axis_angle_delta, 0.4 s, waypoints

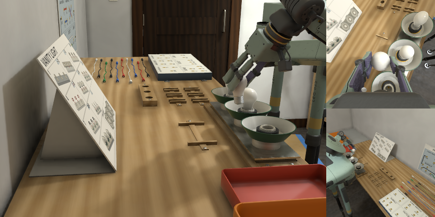R 546 387 1026, 30 -51 -81, -94 -32 -14, 45. Base. Camera 971 1241 1253, -24 -92 -31, -97 25 1

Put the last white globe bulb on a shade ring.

position: -4.2 7.6 -0.8; rotation: -0.91 -0.28 0.32 8.4; gripper: 4.1
base: 0.0 0.0 0.0
